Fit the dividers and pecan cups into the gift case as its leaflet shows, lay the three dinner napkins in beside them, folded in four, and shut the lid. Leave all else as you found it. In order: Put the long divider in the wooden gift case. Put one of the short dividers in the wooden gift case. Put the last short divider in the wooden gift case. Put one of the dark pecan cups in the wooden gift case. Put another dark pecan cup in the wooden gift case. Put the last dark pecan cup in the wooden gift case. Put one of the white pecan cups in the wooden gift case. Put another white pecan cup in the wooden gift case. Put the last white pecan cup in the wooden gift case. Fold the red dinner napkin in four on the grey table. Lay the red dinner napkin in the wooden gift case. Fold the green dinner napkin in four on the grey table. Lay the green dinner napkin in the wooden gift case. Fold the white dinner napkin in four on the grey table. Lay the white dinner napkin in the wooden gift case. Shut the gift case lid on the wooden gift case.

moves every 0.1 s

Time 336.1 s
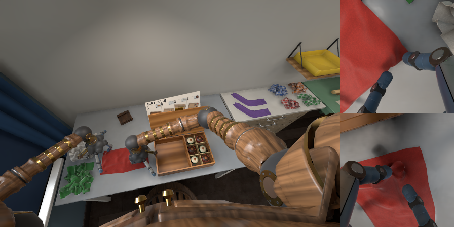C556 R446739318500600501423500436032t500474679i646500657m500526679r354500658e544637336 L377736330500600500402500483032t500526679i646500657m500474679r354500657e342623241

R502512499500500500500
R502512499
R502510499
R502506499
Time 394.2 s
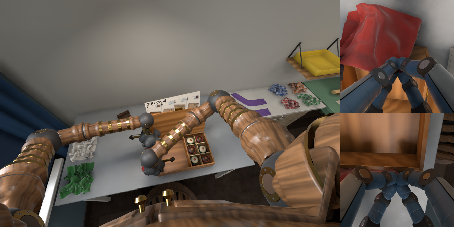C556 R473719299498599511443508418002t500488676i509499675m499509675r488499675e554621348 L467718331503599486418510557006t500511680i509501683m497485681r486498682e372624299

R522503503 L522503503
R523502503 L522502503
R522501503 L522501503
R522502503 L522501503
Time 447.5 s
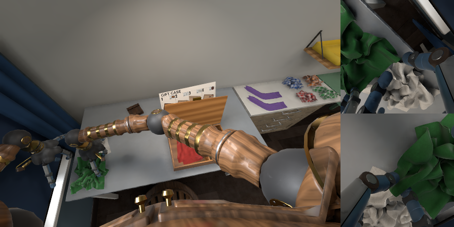C556 R385715315499600500402499482000t500492679i616500677m500511679r384500677e486620322 L337699306500600500402500482031t500526679i646500658m500475679r355500658e338610202

R520497499
R521498499
R520498500
R520499499
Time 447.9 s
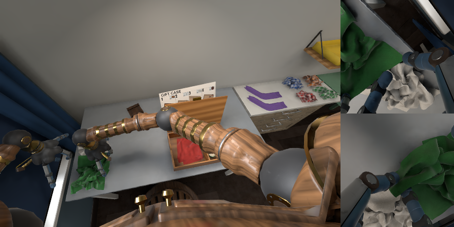C556 R394714315499600500402499482000t500492679i616500677m500511679r384500677e496624327 L337699306500600500402500482031t500526679i646500658m500475679r355500658e338610202

R520500499
R520500500e515503508
R520501501e515502508
R520501501
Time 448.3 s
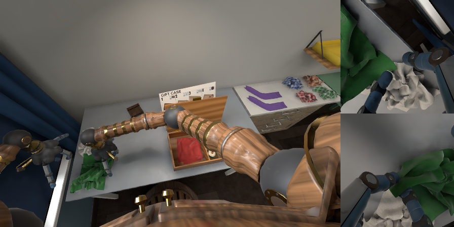C556 R402715315499600500402499482000t500492679i616500677m500511679r384500677e504626331 L337699306500600500402500482031t500526679i646500658m500475679r355500658e338610202

R521501500
R520500499
R520500500
R520501500
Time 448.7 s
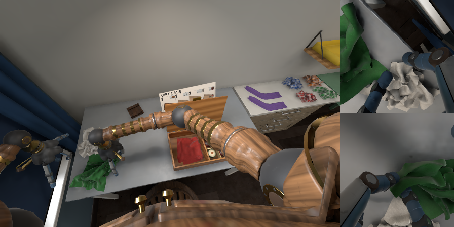C556 R410715315499600500402499482000t500492679i616500677m500511679r384500677e513629334 L337699306500600500402500482031t500526679i646500658m500475679r355500658e338610202

R520501500
R521501500e516502506
R521501500
R520500500 L500499499
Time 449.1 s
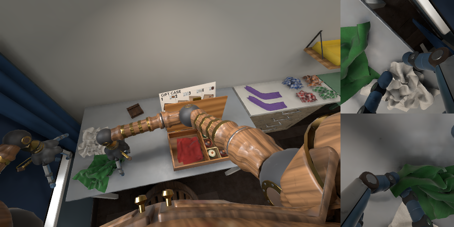C556 R420715316499600500402499482000t500492679i616500677m500511679r384500677e522631336 L337699306500600500402500482031t500526679i646500658m500475679r355500658e338610202

R520501500
R520501501
R520500500
R520500500
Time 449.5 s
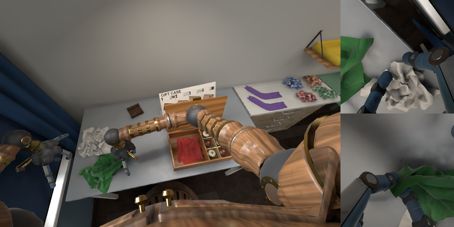C556 R429716316499600500402499482000t500492679i616500677m500511679r384500677e531633337 L337699306500600500402500482031t500526679i646500658m500475679r355500658e338610202

R519501499
R517501500e513500503
R514500500
R511499499
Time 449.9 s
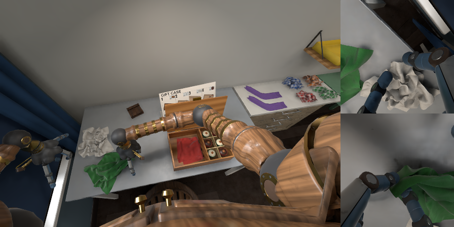C556 R436716316499600500402499482000t500492679i616500677m500511679r384500677e538634338 L337699306500600500402500482031t500526679i646500658m500475679r355500658e338610202

R508500499
R505500499
hold
hold
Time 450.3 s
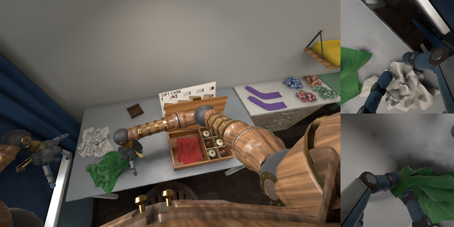C556 R438716316500600500402500482000t500492679i616500677m500511679r384500677e540634338 L337699306500600500402500482031t500526679i646500658m500475679r355500658e338610202

hold
R502500500 L502499499
L505499500
R503500499 L509500501
R505500500 L513500501
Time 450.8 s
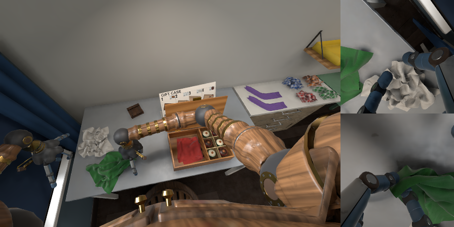C556 R439717317500600500402500482000t500492679i616500677m500511679r384500677e540634338 L339699306500600500402500482031t500526679i646500658m500475679r355500658e338611203

R506500501 L517500502
R507500501 L521499504
R509500501 L524499504
R510501501 L526500503
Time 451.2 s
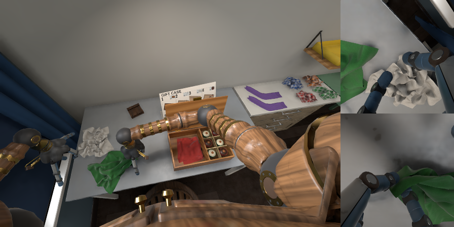C556 R442717317500600500402500482000t500492679i616500677m500511679r384500677e544635338 L347700308500600500402500482031t500526679i646500658m500475679r355500658e339613205

R509501500 L526500503
R509501500 L526500504
R509501501 L526501504
R509501501 L526501504
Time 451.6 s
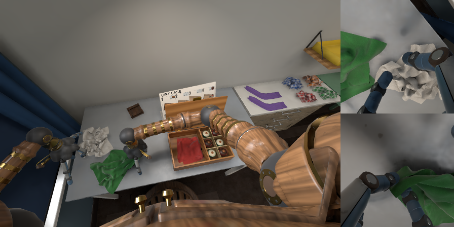C556 R446718318500600500402500482000t500492679i616500677m500511679r384500677e547635338 L358700310500600500402500482031t500526679i646500658m500475679r355500658e340616208

R509501501 L525500504
R509501501 L526500504
R509501500 L526500504
R509501501 L526500504
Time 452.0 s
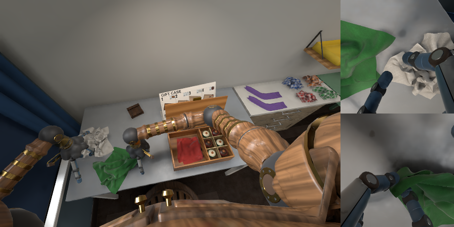C556 R449719318500600500402500482000t500492679i616500677m500511679r384500677e551635338 L369701312499600500402500482031t500526679i646500658m500475679r355500658e341620212

R509501501e504497503 L526500504
R509500501 L526500504
R509500501 L526500504
R509501501 L526500503
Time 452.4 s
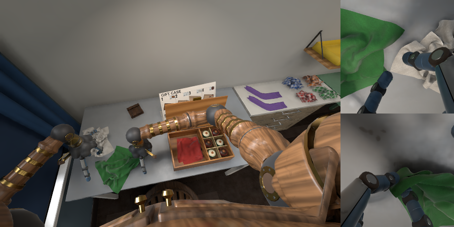C556 R453719319500600500402500482000t500492679i616500677m500511679r384500677e554635339 L381701314500600500402500482031t500526679i646500658m500475679r355500658e343624217

R509501500 L526500504
R509501500 L526500504
R508501501 L524500503
R507501501 L521501503
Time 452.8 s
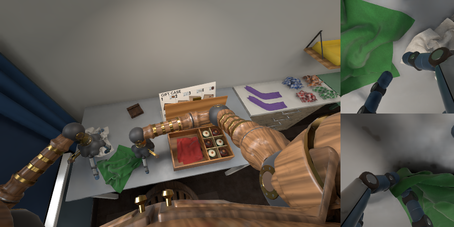C556 R456720319500600500402500482000t500492679i616500677m500511679r384500677e557635339 L390701315500600500402500482031t500526679i646500658m500475679r355500658e345628222

R506500500 L518500503
R506500500 L515500501
L510499500
R503500499 L507499500
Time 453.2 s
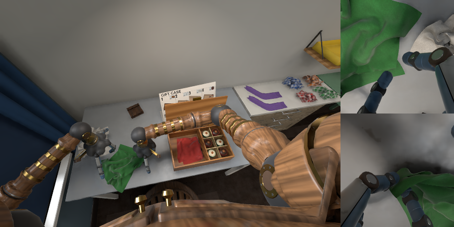C556 R458720320500600500402500482000t500492679i616500677m500511679r384500677e559635338 L397702317499600500402499482031t500526679i646500658m500475679r355500658e346630226

hold
hold
hold
L501499500
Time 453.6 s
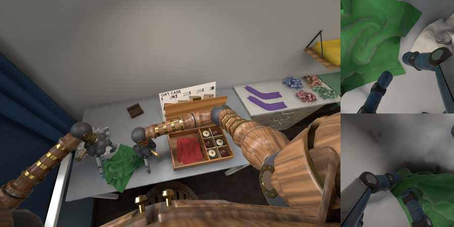C556 R458720320500600500402500482000t500492679i616500677m500511679r384500677e559635338 L398702317500600500402500482031t500526679i646500658m500475679r355500658e346630226

R501499500 Le502503500
Lt500501500m500499500
L502500500500501500500t500504500m500496500
L503501501
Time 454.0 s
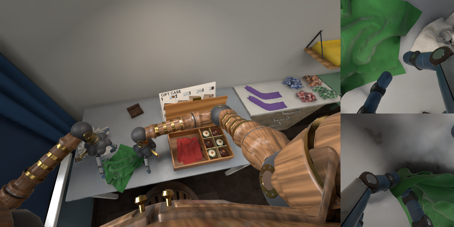C556 R458720320500600500402500482000t500492679i616500677m500511679r384500677e559635338 L398702317500600500401500483036t500528679i646500658m500473678r355500658e347631226

L505502503500503500500
L507503506500505500500
L509505509500507500500
L511507511500509500500
